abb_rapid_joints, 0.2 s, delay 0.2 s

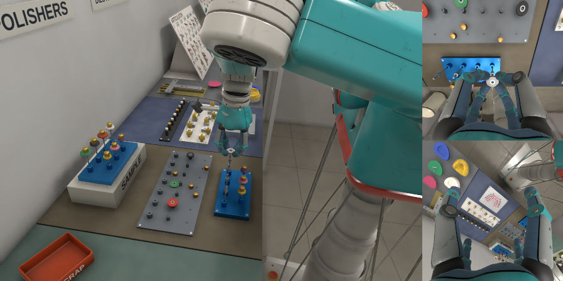R joints 113 73 -75 115 123 -97 -21, 355 -223 1182, 0 0 -100, 0 100 0, 126, tips 0 -73 123, 72 0 123, 0 72 123, -72 0 123. L joints 106 43 -104 115 -80 61 47, 378 109 944, 0 0 -100, 78 -63 0, 17, tips 0 15 123, 15 0 123, 0 -15 123, -15 0 124. Torso joints 454. Camera 293 676 1341, 20 -81 -55, -96 -26 4
T_ROB_R: MoveAbsJ [112.6,72.6,-75.3,115.2,123.2,-96.9,-21.0], vmax, fine, tool0;
T_ROB_R: g_MoveTo 126.1;
T_ROB_R: Set_thumb [0.0,-72.5,123.2];
T_ROB_R: Set_index [72.4,0.0,123.3];
T_ROB_R: Set_middle [0.0,72.4,123.3];
T_ROB_R: Set_ring [-72.4,0.0,123.3];
T_ROB_L: MoveAbsJ [105.9,43.4,-103.9,114.8,-79.9,60.9,47.1], vmax, fine, tool0;
T_ROB_L: g_MoveTo 17.2;
T_ROB_L: Set_thumb [0.0,15.3,123.0];
T_ROB_L: Set_index [15.4,0.0,123.0];
T_ROB_L: Set_middle [0.0,-15.3,122.6];
T_ROB_L: Set_ring [-14.8,0.0,123.5];
Set_torso [454.1];

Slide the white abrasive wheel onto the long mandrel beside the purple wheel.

T_ROB_L: MoveAbsJ [105.0,42.7,-104.5,114.6,-81.3,60.1,47.7], vmax, fine, tool0;
T_ROB_L: g_MoveTo 2.4;
T_ROB_L: Set_thumb [0.0,11.3,121.0];
T_ROB_L: Set_index [9.4,1.0,120.9];
T_ROB_L: Set_middle [0.0,-10.4,120.6];
T_ROB_L: Set_ring [-7.8,1.0,120.5];
